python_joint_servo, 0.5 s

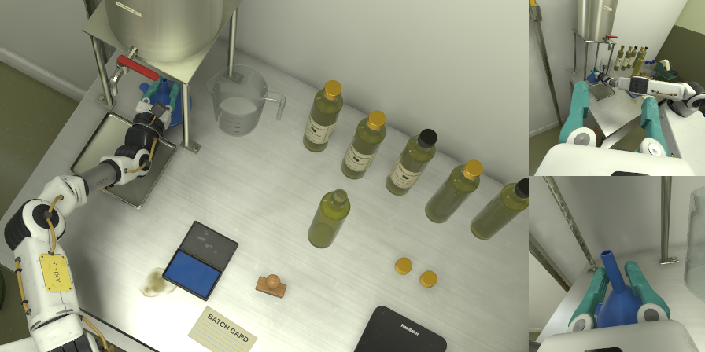R joints -9 92 -52 72 40 -41 -149, 639 -486 987, 80 -59 -5, -59 -81 0, 22. L joints 25 14 5 101 -105 -100 -116, 453 126 1342, 9 -99 -14, -100 -9 1, 72. Torso joints 764. Camera -188 -330 2748, 30 -16 -94, -29 -95 7
right.servo_j([-0.150, 1.614, -0.904, 1.265, 0.695, -0.718, -2.602])
right.gripper.move(0.022)
left.servo_j([0.431, 0.243, 0.086, 1.756, -1.826, -1.737, -2.031])
left.gripper.move(0.072)
torso.move(0.764)

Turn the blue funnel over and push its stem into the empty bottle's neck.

right.servo_j([-0.157, 1.600, -0.907, 1.280, 0.685, -0.715, -2.596])
right.gripper.move(0.000)
left.servo_j([0.431, 0.244, 0.086, 1.756, -1.826, -1.737, -2.031])
